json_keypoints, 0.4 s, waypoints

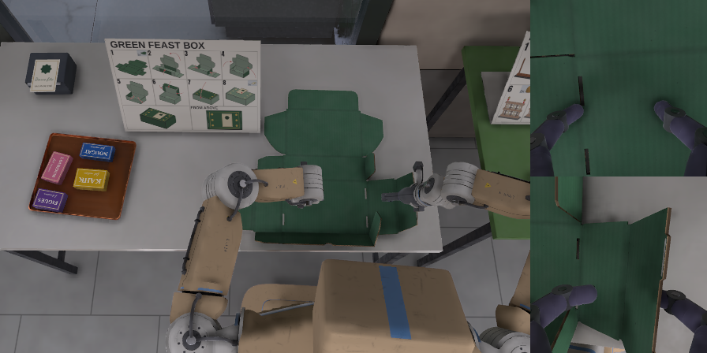R 425 -204 72, 21 14 -97, 5 -99 -13, 42, tips 0 -29 130, 0 30 131. L 433 76 18, 23 0 -97, 1 -100 0, 76, tips 0 47 146, 0 -46 147. Base. Camera 29 160 1297, 34 1 -94, 5 -100 1
{"right": {"points": [400.0, -220.1, 188.6, 423.3, -173.2, 76.4, 426.5, -234.2, 68.4], "thumb": [0.0, -28.7, 129.8], "index": [0.0, 29.6, 131.3]}, "left": {"points": [404.6, 75.6, 135.0, 433.0, 28.1, 18.2, 432.1, 124.2, 18.4], "thumb": [0.0, 46.6, 146.1], "index": [0.0, -46.1, 146.9]}, "base": [0.0, 0.0, 0.000]}

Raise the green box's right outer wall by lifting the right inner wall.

{"right": {"points": [399.8, -171.2, 229.2, 420.2, -111.0, 123.1, 424.7, -168.7, 108.1], "thumb": [0.0, -28.2, 130.1], "index": [0.0, 27.0, 130.2]}, "left": {"points": [403.5, 76.7, 123.6, 430.3, 36.4, 6.6, 430.8, 117.6, 6.9], "thumb": [0.0, 45.4, 146.1], "index": [0.0, -40.3, 148.4]}, "base": [0.3, -0.1, 0.001]}
